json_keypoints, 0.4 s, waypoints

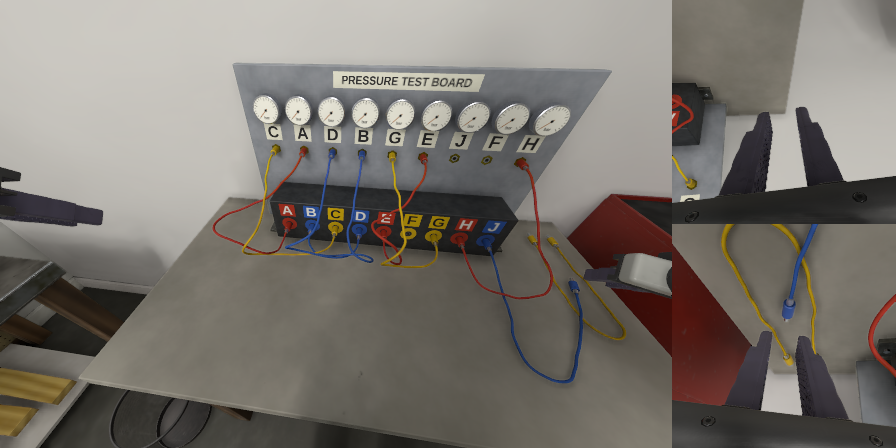R 390 -590 81, 55 -34 -76, 53 85 0, 26. L 442 369 264, 64 -1 -77, 0 100 0, 26. Base. Head -4 42. Camera 153 -6 486, 74 -5 -67, -7 -100 0
{"right": {"points": [324.0, -549.5, 172.7, 377.8, -609.8, 81.1, 402.0, -570.8, 81.2]}, "left": {"points": [365.5, 369.9, 356.0, 442.5, 392.4, 263.8, 442.3, 346.1, 264.0]}, "base": [0.0, 0.0, 0.000], "head": [-0.069, 0.733]}

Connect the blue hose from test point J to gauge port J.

{"right": {"points": [345.7, -559.6, 108.1, 399.8, -619.1, 16.1, 423.3, -579.7, 15.9]}, "left": {"points": [365.8, 369.8, 355.7, 442.8, 392.3, 263.5, 442.6, 346.0, 263.7]}, "base": [0.1, 0.0, 0.000], "head": [-0.071, 0.733]}
